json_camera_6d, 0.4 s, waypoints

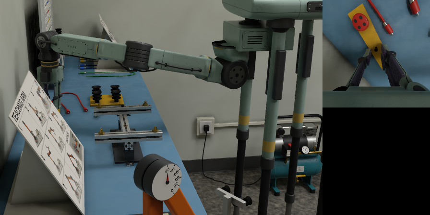R -416 -12 1777, -1 95 32, 95 11 -30, 26. Base. Camera 1452, 1 -95 -32
{"arm": {"position": [-0.416, -0.012, 1.777], "rotation": [0.318, -0.298, 0.900, 0.948, 0.108, -0.299], "gripper": 0.026}, "base": [0.000, 0.000, 0.000]}

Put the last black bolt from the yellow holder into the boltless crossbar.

{"arm": {"position": [-0.417, -0.011, 1.778], "rotation": [0.319, -0.298, 0.900, 0.948, 0.108, -0.300], "gripper": 0.000}, "base": [0.000, 0.000, 0.000]}
